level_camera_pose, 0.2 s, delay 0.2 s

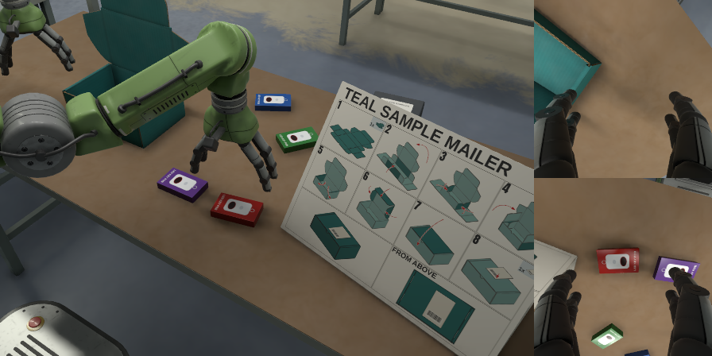R -63 614 705, 0 100 2, -94 -1 34, 126, tips 18 -74 147, 18 73 147, -18 73 147, -18 -73 147. L -550 589 1063, 1 100 1, -99 1 -12, 126, tips 19 73 147, 18 -73 147, -18 -73 147, -18 73 147. Base. Camera 1494, 0 67 74, 100 0 0
R484654426500600502406499534126t500500500i500500500m500500500r500500500 L363647516501600501401501488126t500500500i500500500m500500500r500500500 B500500500

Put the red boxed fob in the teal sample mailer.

R486654423500600500405500533126t500501500 L362647515500600500401500485126t500499500
